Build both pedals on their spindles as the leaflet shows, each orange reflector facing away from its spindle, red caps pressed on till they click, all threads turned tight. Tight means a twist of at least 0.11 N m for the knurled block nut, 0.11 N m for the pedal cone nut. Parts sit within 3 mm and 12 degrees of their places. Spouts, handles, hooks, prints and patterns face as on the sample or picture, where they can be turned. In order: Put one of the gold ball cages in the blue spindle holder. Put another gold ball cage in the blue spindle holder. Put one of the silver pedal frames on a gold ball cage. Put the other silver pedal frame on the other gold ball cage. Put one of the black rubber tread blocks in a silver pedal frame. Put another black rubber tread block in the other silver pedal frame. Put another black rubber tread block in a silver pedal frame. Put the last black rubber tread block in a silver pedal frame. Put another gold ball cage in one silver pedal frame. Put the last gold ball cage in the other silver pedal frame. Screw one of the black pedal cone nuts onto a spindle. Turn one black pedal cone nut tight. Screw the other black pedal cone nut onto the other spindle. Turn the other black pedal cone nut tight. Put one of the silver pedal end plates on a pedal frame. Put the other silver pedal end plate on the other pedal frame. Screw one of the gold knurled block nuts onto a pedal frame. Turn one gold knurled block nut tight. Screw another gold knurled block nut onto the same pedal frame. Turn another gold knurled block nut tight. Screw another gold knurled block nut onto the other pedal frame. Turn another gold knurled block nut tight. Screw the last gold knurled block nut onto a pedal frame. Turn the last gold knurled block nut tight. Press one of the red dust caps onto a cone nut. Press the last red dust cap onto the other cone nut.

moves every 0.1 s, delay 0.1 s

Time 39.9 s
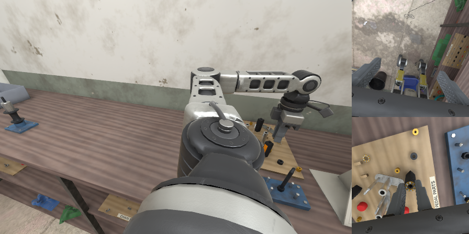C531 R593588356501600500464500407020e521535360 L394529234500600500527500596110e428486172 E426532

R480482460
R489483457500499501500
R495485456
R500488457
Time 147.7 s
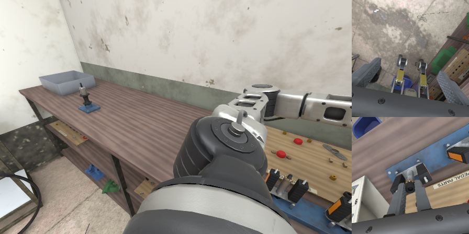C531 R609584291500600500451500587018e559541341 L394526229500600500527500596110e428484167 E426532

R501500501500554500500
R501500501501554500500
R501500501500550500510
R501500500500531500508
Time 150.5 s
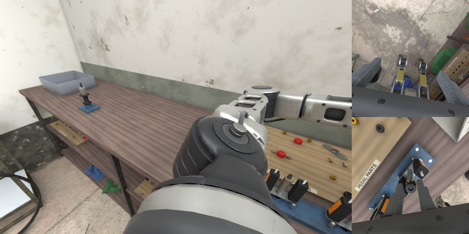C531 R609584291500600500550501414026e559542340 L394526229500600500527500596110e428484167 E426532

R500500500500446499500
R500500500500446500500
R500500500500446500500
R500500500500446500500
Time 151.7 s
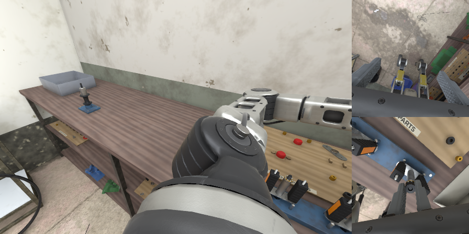C531 R609585291500600500596500527018e559543340 L394527229500600500527500596110e428484167 E426532

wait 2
R501500500500523500500
R501500500500546500500
R501500500500554500500
R500500500500554500500
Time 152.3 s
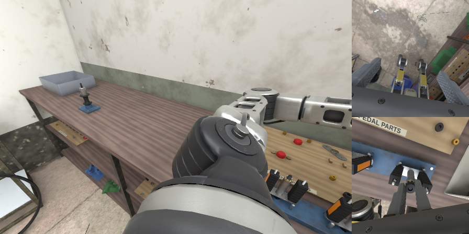C531 R609585291500600501598500483018e559543340 L394527229500600500527500596110e428484167 E426532

R500500500500554500500
R500500500500554500500
R500500500500554500500
R500500500500554500500
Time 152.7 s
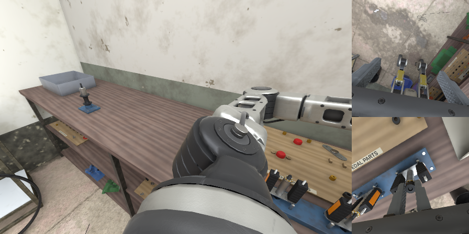C531 R609585291500600500545500411018e558542340 L393527229500600500527500596110e428484167 E426532

R500500500500554501500
R500500500500554501500
R500500500500554500500
R500500501500554500500
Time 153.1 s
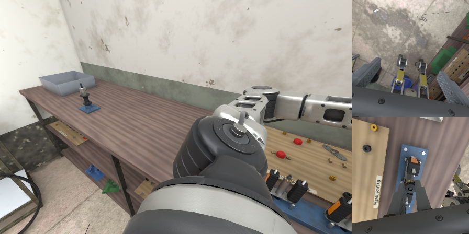C531 R609585291500600500465500406018e558542340 L393527229500600500527500596110e428484167 E426532

R500500501500554500500
R500500501500554500500e500502500
R500500501501554500500
R500500501501554500500
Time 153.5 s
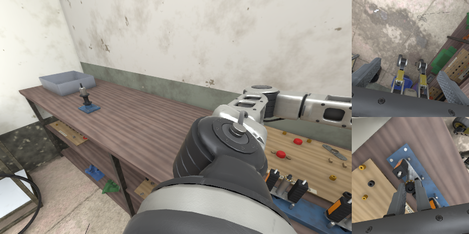C531 R609584291500600500407500462018e559542340 L393527229500600500527500596110e428485167 E426532

R500500501500554500500
R500500501500554500500
R500500501501554500500
R501500501501554500500
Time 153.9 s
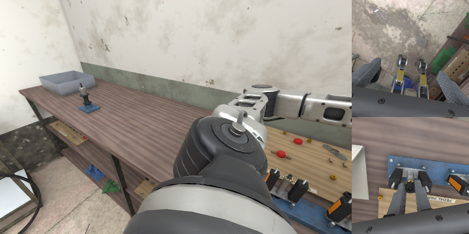C531 R609584290500600500405500533018e558541341 L394526229500600500527500596110e428484167 E426532

R501500501500554500500
R501500501500554500500
R501500501501554500500
R501500501501554500500
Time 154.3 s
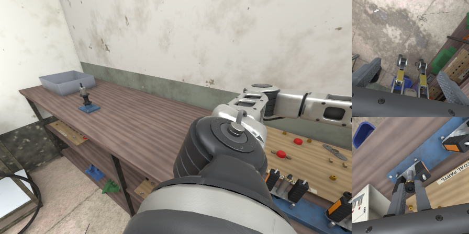C531 R609584291500600500470500595018e558541341 L394527229500600500527500596110e428484167 E426532

R501500501500554500500
R501500501500550500510
R501500501501531500508
R501500500500511500500
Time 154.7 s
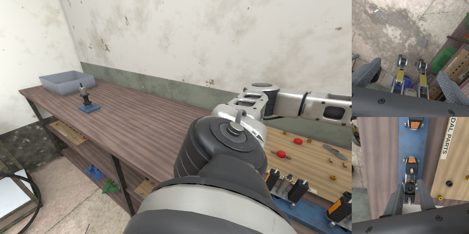C531 R609584291500600500533500594027e558540341 L394527229500600500527500596110e428484167 E426532

R500500499500502500500
R500500500500496500500e500505499
R500500500500477500500e500505499
R500501500500457500500
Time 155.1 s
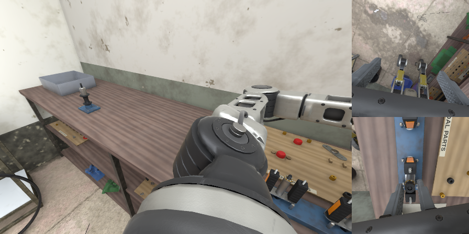C531 R609585291500600500531500595026e558542340 L394527229500600500527500596110e428484167 E426532

R500500499500448500500
R500499499500446500500
R500500500500446500500
R500500500500446500500
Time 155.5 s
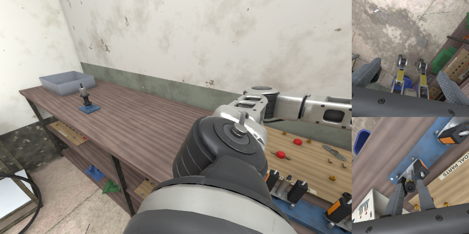C531 R609585291500600500455500589026e559542340 L393527229500600500527500596110e428485167 E426532

R500500500500446500500
R500500500500446500500
R500500500500446499500
R500500501500446499500
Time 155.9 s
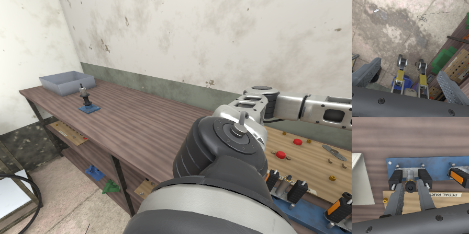C531 R609585291500600500404500527026e559542340 L393527229500600500527500596110e428484167 E426532

R500500500500446500500
R500500500500446500500
R500500500500446500500
R500500500500446500500
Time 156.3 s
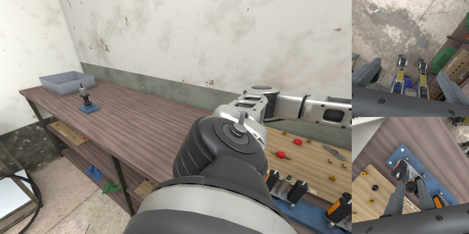C531 R609585291500600500421500439026e558542340 L393527229500600500527500596110e428484167 E426532

R500500500500446500500e500504500
R500500500500446500500
R500500500500446500500
R500500500500446499500
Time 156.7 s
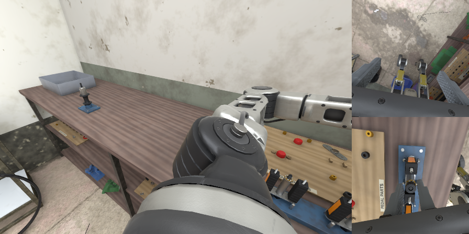C531 R609584291500600500480500402026e559542340 L394527229500600500527500596110e428484167 E426532

R500500500500446499500
R500500500500446500500
R500500500500446500500
R500500500500446500500
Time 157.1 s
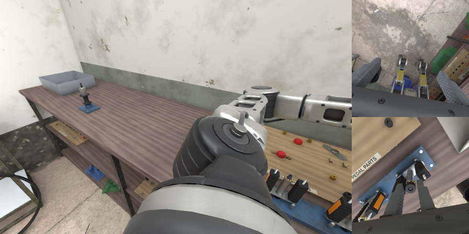C531 R609584291500600500567500426026e559542340 L394527229500600500527500596110e428484167 E426532

R500500500500446500500
R500500500500446500500
R500500500500446500500
R500500500500450500500e499505500
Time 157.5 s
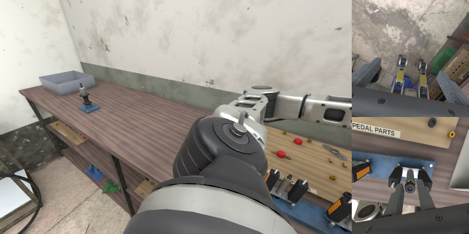C531 R609584291500600500599500488026e559542340 L394527229500600500527500596110e428484167 E426532

R500500500500469500500
R500501500500489500500
R500500500
R500500500500500500485
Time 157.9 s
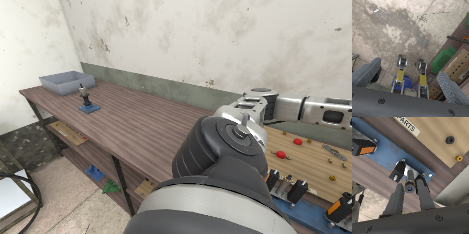C531 R609585291500600500596500527026e558544340 L393527229500600500527500596110e428484167 E426532

hold
hold
hold
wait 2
R501500500500522500490
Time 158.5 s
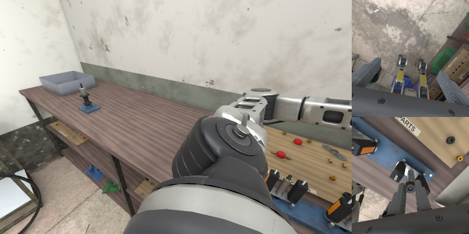C531 R609585291500600500596500527018e559544340 L393527229500600500527500596110e428484167 E426532

R501500500500544500500
R501500500500551500500
R500500500500552500500
R500500500500552500500
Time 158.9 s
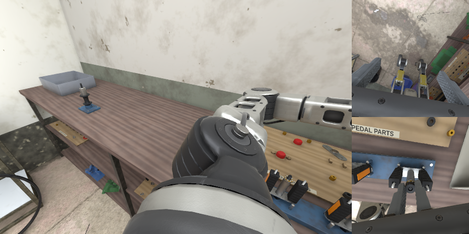C531 R609585291500600500594500466018e559543340 L394527229500600500527500596110e428484167 E426532

R500500500500551500500
R500500500500551500500
R500500500500552500500
R500500500500552500500
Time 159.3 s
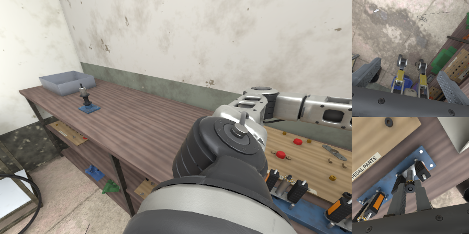C531 R609585291500600500533500405018e558542340 L394527229500600500527500596110e428484167 E426532

R500500500500551500500
R500500500500551500500
R500500501500552500500
R500500501500552500500
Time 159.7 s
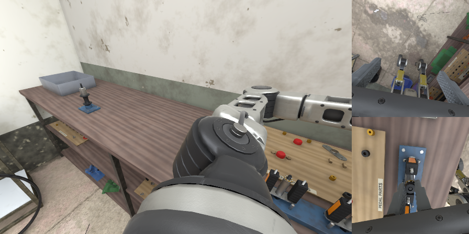C531 R609585291500600500456500410018e558542341 L393527229500600500527500596110e428484167 E426532

R500500501501551500500e501503499
R500500501501551500500
R500500501500552500500
R500500501501552500500
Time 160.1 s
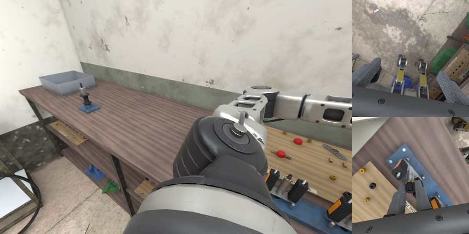C531 R609585291500600500409500458018e558542340 L394527229500600500527500596110e428484167 E426532

R500500501501551500500
R500500501500551500500
R500500501501551500500
R501500501501552500500
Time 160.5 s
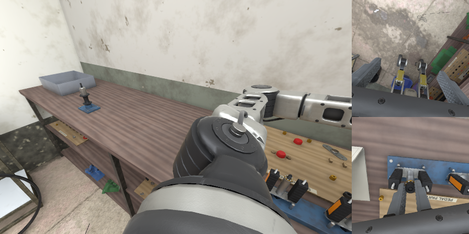C531 R609585291500600500410500544018e558541341 L394527229500600500527500596110e428484167 E426532

R501500501500552500500
R501500501500552500500
R501500501501549500500
R499500500501531500500
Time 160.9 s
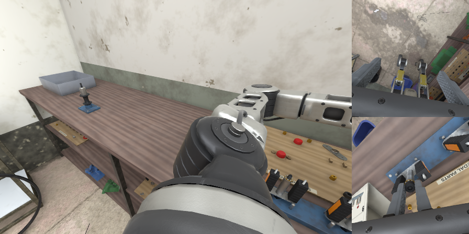C531 R609585291500600500457500590019e558541341 L394527229500600500527500596110e428484167 E426532

R499500500500511500500
hold
hold
R499500500500501500510
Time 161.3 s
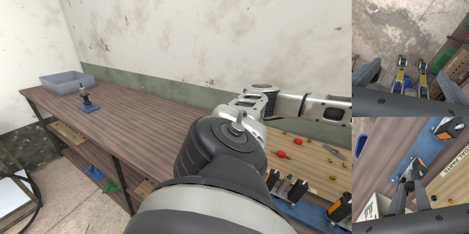C531 R609585291500600500474500596018e558541341 L394527229500600500527500596110e428484167 E426532

R499500500500501500509
hold
hold
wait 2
R501487501500495500500
